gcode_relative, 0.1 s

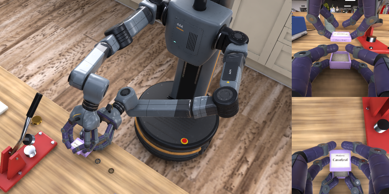R 928 -18 90, 54 0 -84, 0 -100 0, 10, tips 22 -18 171, 22 12 169, -22 33 176, -22 -35 176. L 854 -17 37, 100 1 -10, 1 -100 0, 15, tips 22 20 172, 22 -14 171, -22 -34 175, -22 34 176. Camera 1362 529 1228, -55 -32 -77, -58 81 7

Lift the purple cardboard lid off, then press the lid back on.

T1 G91 G1 X0.2 Y0.1 Z4.0 A0.0 B-0.2 C0.0 S9.8
T2 G91 G1 X0.0 Y0.0 Z0.0 A0.0 B0.0 C0.0 S14.3
